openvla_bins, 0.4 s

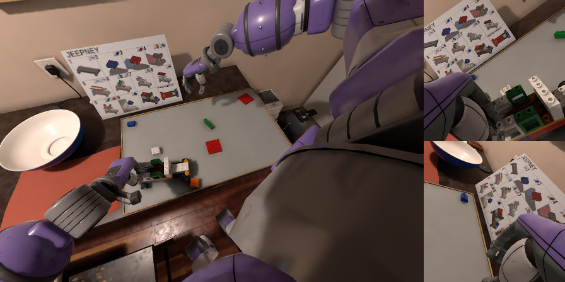R -68 -209 584, 0 49 87, -95 -28 15, 28, tips 15 25 124, 24 68 125, 6 68 125, -10 40 66. L -243 117 481, 4 44 90, 26 87 -43, 9, tips 13 -33 124, 21 -57 126, 6 -59 124, -10 -43 56. Base. Head -41 61. Camera 586, 0 -49 -87

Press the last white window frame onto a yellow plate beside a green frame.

128 128 128 128 128 128 75 128 128 128 128 128 128 128 128 128 128 128 128 128 126 124 128 128 128 0 128 128 128 128 128 128 128 128 128 128 128 128 128 128 128 128 128
